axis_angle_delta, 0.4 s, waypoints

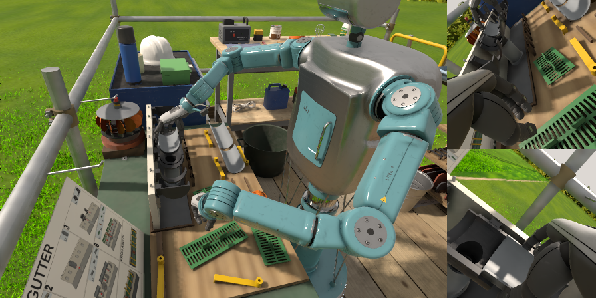R 589 -205 915, 16 11 -98, 99 -1 16, 46, tips 16 6 124, 16 88 125, 6 45 63. L 522 160 856, -1 -2 -100, -33 94 -1, 16, tips 15 -31 124, 24 -63 125, 6 -62 125. Base. Camera 615 650 1456, -23 -79 -57, -97 25 4

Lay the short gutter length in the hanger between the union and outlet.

right position: 0.0 0.0 -1.1; gripper: 3.0; thumb: 0.1 2.1 -0.1; index: 0.0 -2.0 -0.1; middle: 0.0 0.0 0.0
left thumb: 0.0 0.0 0.0; index: 0.0 0.0 0.0; middle: 0.0 0.0 0.0
